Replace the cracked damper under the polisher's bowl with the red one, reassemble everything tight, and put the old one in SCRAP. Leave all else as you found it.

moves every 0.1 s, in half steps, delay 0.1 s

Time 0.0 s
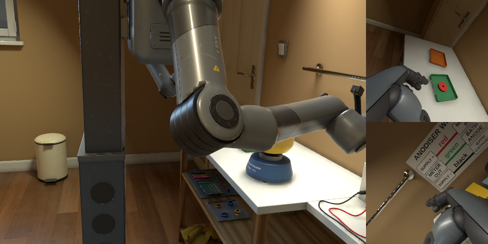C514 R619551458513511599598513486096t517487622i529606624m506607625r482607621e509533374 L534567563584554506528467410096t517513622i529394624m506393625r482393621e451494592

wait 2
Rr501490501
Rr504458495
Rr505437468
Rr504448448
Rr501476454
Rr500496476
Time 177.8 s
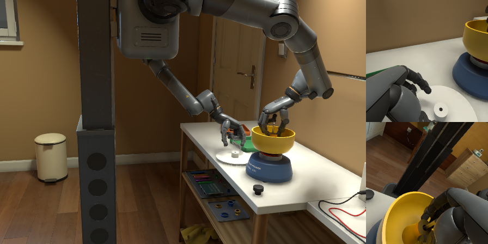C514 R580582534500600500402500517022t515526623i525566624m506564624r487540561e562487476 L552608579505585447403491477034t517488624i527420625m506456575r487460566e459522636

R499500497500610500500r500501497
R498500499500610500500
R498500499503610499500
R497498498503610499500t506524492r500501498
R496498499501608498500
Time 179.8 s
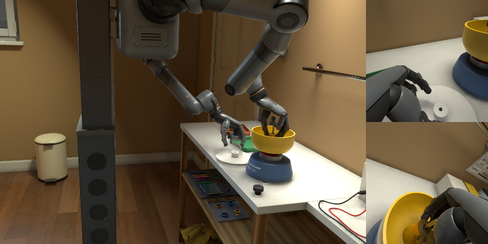C514 R580583533500600500596500473022t516526623i525567624m506563624r486543556e562483466 L552608579505585447403491477034t517488624i527420625m506456575r487460566e459522636

R498498503500492500500t500499500i500501500m500501500
R499498504500488500500t500498500m500501500
R501498503500474500500t500498500i500501500m500501500
R499498502500456500500t500498500i500502500m500502500
R499498502500434500500t500495500i500505500m500507500r500499502e498468467
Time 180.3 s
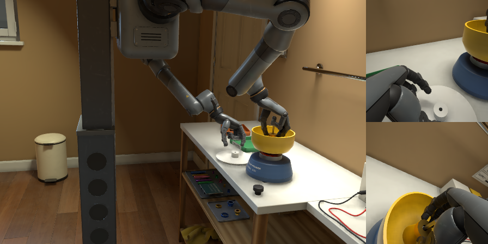C514 R580582533500600500600500493028t516523623i526569625m506566624r486543556e562480462 L552608579505585447403491477034t517488624i527420625m506456575r487460566e459522636

R499498502500418500500t500497500m500508500r500499505
R500498500501410498500i500502500r500499505e491464453
R501500498501404498500m500502500r500499505
R501500498500404500500r500499505
R501498498500404500500r500499504
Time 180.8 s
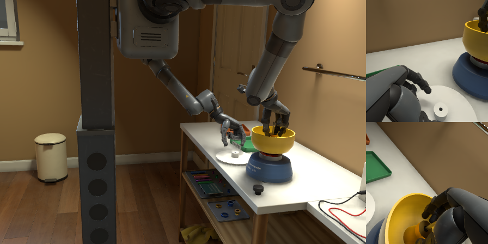C514 R580582534501600500577500563037t516520623i526573625m506574624r487541562e561473453 L552608579505585447403491477034t517488624i527420625m506456575r487460566e459522636

R501498498500404500500r500499503
R501500498499404502500
R503500499499406502500r500500501
R502500501502404501500
R502500501502404501500e507536529
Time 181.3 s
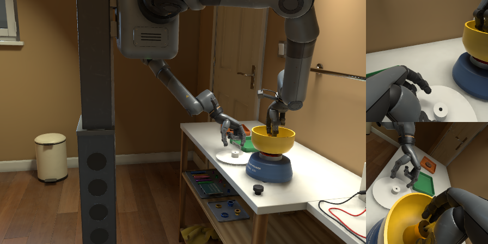C514 R580582534501600500489500599037t516520623i526573625m506573624r487540566e559477449 L552608579505585447403491477034t517488624i527420625m506456575r487460566e459522636

R502500501500406500500
R502498501500416500500
R499498502499432502500
R501498503499460502500
hold
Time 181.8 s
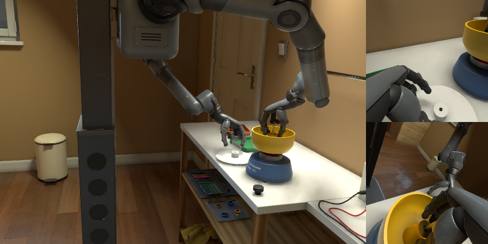C514 R580582534500600500430500571037t516520623i526573625m506573624r487541566e562482460 L552608579505585447403491477034t517488624i527420625m506456575r487460566e459522636

R500500500
hold
Rt501502500i500497500m500498500
R499500502t501504500i500495500m500496500
Rm500496500
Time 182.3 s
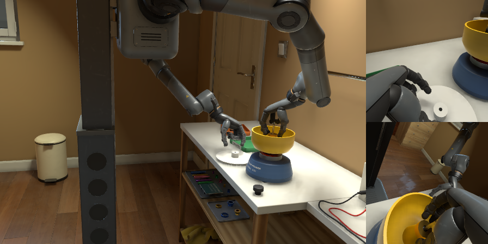C514 R580582534500600500428500570035t516521623i526571625m506572624r487541566e562482462 L552608579505585447403491477034t517488624i527420625m506456575r487460566e459522636

R500500500501502498500t500504500i500495500m500496500
R500500500501506498500t500498500i500495500m500496500
R500502500500514500500i500498500m500496500
R500502500500522500500i500500499m500496500
R501500498500534500500m500496500
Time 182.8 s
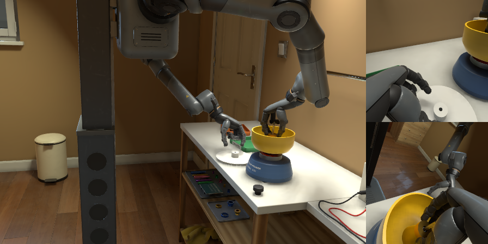C514 R580582534500600500434500575029t517521623i525566625m506566624r487541566e562482460 L552608579505585447403491477034t517488624i527420625m506456575r487460566e459522636

R501500498500544500500i500501500m500496500
R501500498500544500500t501512498i499494499m500495498r500500499
R501500498500538500500t502526494i499487497m500490495r500500497
R501500498500522500500t504535488i499482494m500484492
Rt503529490i499484495m500486493r500500497
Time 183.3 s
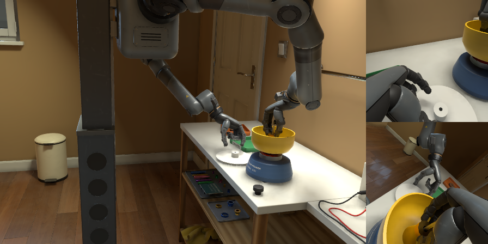C514 R580583534500600500465500594023t517526623i525566624m506564624r487541564e560480452 L552608579505585447403491477034t517488624i527420625m506456575r487460566e459522636

Rt503528491i499483495m500485494r500500497
hold
R500500500500504500500r500500497
R500500500500520500500
R501500498501538498500r500501497
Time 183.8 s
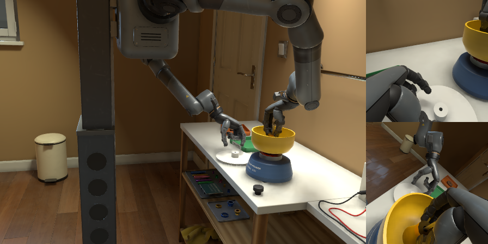C514 R580582534500600500468500595023t516525623i525565625m506564624r487541560e560480452 L552608579505585447403491477034t517488624i527420625m506456575r487460566e459522636

R501500498501548498500t503523493i499487496m500488495
R501500498500546500500r500501498
R501500498502528501500t503525492i499485495m500487494r500501498
Rt503524493i499486496
Rt503523493m500488495r500501499
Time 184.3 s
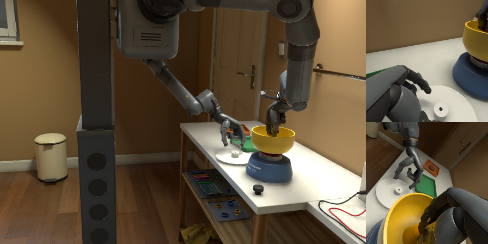C514 R580582534500600500501500600023t517525623i525565625m506564625r487542557e559477447 L552608579505585447403491477034t517488624i527420625m506456575r487460566e459522636

hold
R500500500498504499500t503528490i499483494m500485493
R500500500500530500500t504532488i499482493m500484492
R500500500500558500500t504530489i499482494m500484493
R500500500500572500500t503523493i499487496m500488495
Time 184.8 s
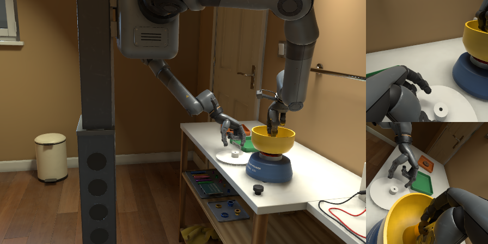C514 R580583534500600500517500599022t517525623i525565625m506564624r486543556e559476447 L552608579505585447403491477034t517488624i527420625m506456575r487460566e459522636

R498500499500570500500t503527491i499485495m500487494
R498500499500542500500t504530489i499483494m500485493
R498500499500514500500t504533487i498481493m500483492
hold
hold
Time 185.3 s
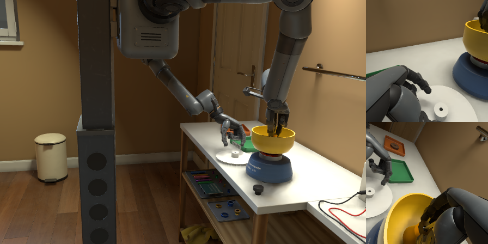C514 R580583534500600500554500584022t517526623i525565625m506564625r486543556e560471450 L552608579505585447403491477034t517488624i527420625m506456575r487460566e459522636

R500500500500530500500
R500500500500562500500
R498500499500572500500e504522512
R498500499500568500500
R497500498498542499500
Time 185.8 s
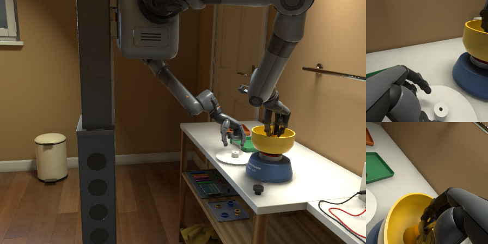C514 R580583534500600501584500554022t517526623i525565625m506564625r486543556e560473452 L552608579505585447403491477034t517488624i527420625m506456575r487460566e459522636

R497500498498516499500
hold
hold
R498500499502530501500
R498500499502560501500e506522531
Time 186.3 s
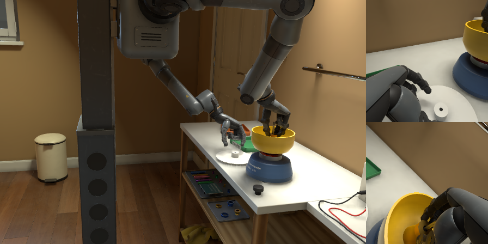C514 R580583534500600500594500534022t517526623i525565625m506564625r486543556e561477455 L552608579505585447403491477034t517488624i527420625m506456575r487460566e459522636

R497500498500572500500
R497500498498568499500
R497500498500542500500e502518526
R497500498500514500500
hold
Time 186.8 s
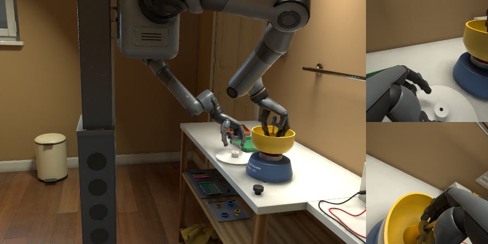C514 R580583534501600500599499488022t517526623i525566625m506564625r486543556e562482462 L552608579505585447403491477034t517488624i527420625m506456575r487460566e459522636

hold
R497500501499520502500
R497500501499538502500
R497500498500544500500
R496500499502542501500e498522521
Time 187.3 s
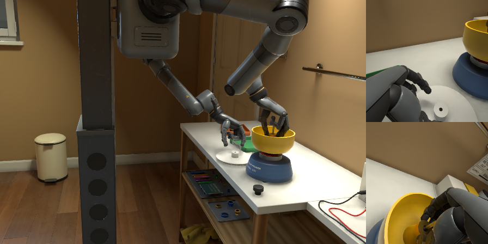C514 R580583534500600500594499466022t517526623i525566625m506564625r486543556e562486465 L552608579505585447403491477034t517488624i527420625m506456575r487460566e459522636

R496500499502528501500
R496500499500510500500
hold
hold
Rt502517495i499490497m500491497
R497500498502498501500t499500500i500499500m500499500
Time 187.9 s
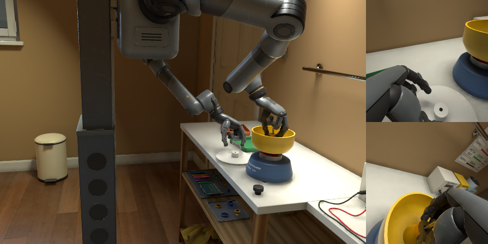C514 R580583534501600500589499455022t517526623i525566625m506564625r486543556e562488468 L552608579505585447403491477034t517488624i527420625m506456575r487460566e459522636

R497500498502494501500t500499500i500501500m500501500
R497500501500488500500t500499500i500501500m500501500
R497500501500472500500t500499500i500501500m500502500
R499500502500456500500t500498500i500502500m500502500e503472478
R502500501500436500500t500495500i500505499m500508499r500499504
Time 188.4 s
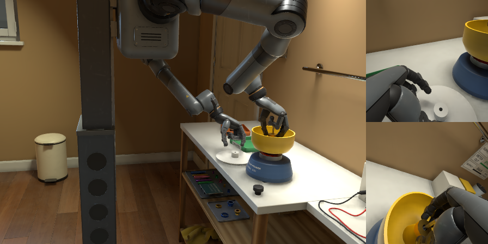C514 R580582533500600500595500469028t517524623i526569625m506567625r486543556e562486466 L552608579505585447403491477034t517488624i527420625m506456575r487460566e459522636

R502500501500418500500t500496500i501505499m500507499r500499505e499458456
R500500500502408501500t500498500i500503499r500499505
R500498500502406501500m500501500r500499505e492462451
R502498501500404500500i500499500r500499505
R502498501500404500500r500499504
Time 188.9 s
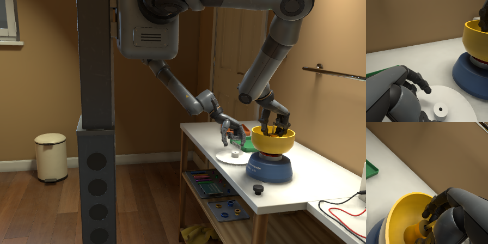C514 R580583534500600500588500547037t517520623i526574624m506574624r487541563e561476455 L552608579505585447403491477034t517488624i527420625m506456575r487460566e459522636

R502498501502404501500
R503500499502406501500
R501500498500406500500r500500501
R501500498500408500500
R503498499500416500500
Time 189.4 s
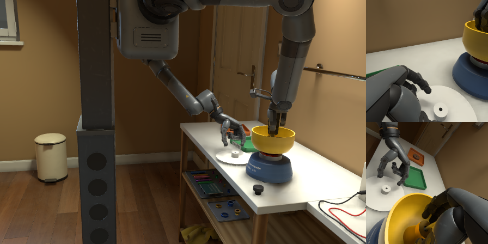C514 R580583534501600500510500599037t517520623i526573624m506573624r487540567e559475448 L552608579505585447403491477034t517488624i527420625m506456575r487460566e459522636

R502498501501430503500e505526518
R502498501501458503500
hold
hold
hold
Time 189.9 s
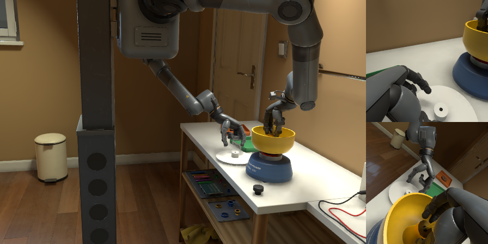C514 R580582534500600500477500597037t517520623i526573624m506573624r487540567e560478450 L552608579505585447403491477034t517488624i527420625m506456575r487460566e459522636

Rt500504500i500497500m500495500
R502502501500502500500
Rt500504500i500497500m500495500
Rt500503500i500497500m500495500
R499500502500502500500t500498500i500497500m500495500
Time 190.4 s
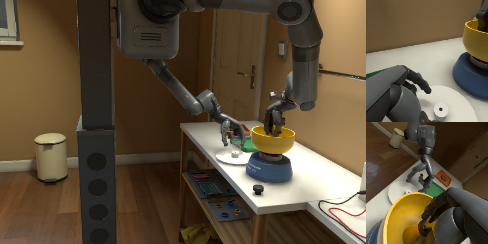C514 R580583534500600500478500597029t517524623i526570624m506568624r487540567e560479450 L552608579505585447403491477034t517488624i527420625m506456575r487460566e459522636

Ri500497500m500495500
Ri500497500m500501500
R500500500500502500500i500497501m500501500
Ri500497501
R499500497500504500500t500501500i500501500m500499500
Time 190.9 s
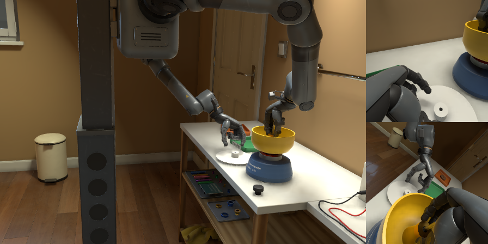C514 R580583534500600500479500598028t517521623i525566625m506566625r487540567e560478450 L552608579505585447403491477034t517488624i527420625m506456575r487460566e459522636

R501500498500518500500t501512498i500496498m500494498r500500498
R501500498500534500500t501518496i499493497m500491497r500500497
R501500498500544500500t501519495i499491497m500491496
R500498500501544498500t503521494i499489497m500489496r500500497
R501498498501528498500t504524493i499488497m500488495r500500497
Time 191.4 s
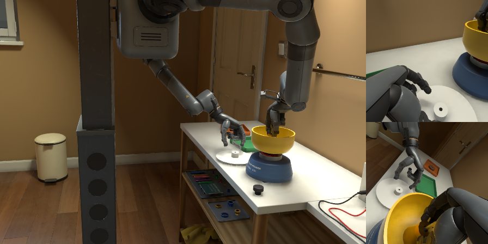C514 R580583534500600500505500600023t515525623i525565624m506564624r487540564e559477448 L552608579505585447403491477034t517488624i527420625m506456575r487460566e459522636

Rt505528491i499486496m500486494
Rt506530489i499484495m500484493r500500497
Rt506532488i499483494m500483492
R502498501500502500500r500500497
R502498501500514500500r500501497
R500498500498524499500
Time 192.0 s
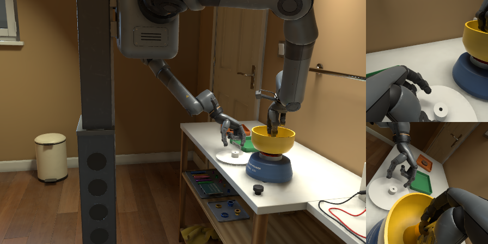C514 R580583534500600500515500599022t515526623i525565624m506564624r487541559e559476447 L552608579505585447403491477034t517488624i527420625m506456575r487460566e459522636

R500498500498528499500
R501500498500528500500t507531488r500501499
R501498498500518500500
hold
R501500498500502500500
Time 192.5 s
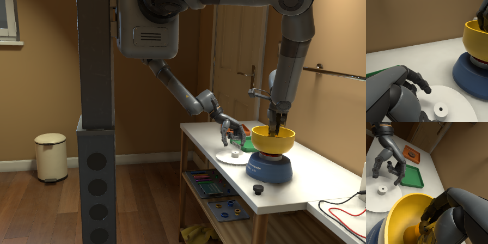C514 R580583534500600500534500594022t515526623i525565624m506564624r487542557e559473448 L552608579505585447403491477034t517488624i527420625m506456575r487460566e459522636

hold
R501498498500502500500t508532488r500501500
R501498498500512500500
R501500498500520500500
R501500498500524500500
